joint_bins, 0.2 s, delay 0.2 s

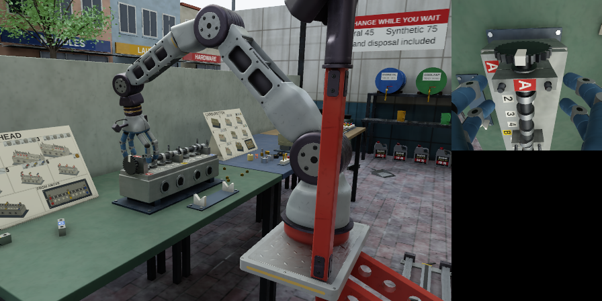R joints -2 38 81 -12 61 8, 932 -24 182, 1 -17 -98, 100 0 1, 95, tips 18 -57 147, 18 54 147, -18 52 147, -18 -52 147. Torso joints 391. Base. Camera 63 796 441, 52 -83 -20, -85 -53 2

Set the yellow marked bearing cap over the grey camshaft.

117 129 120 124 134 118 182 128 128 128 128 128 128 128 128 128 128 128 128 128 128 128 128
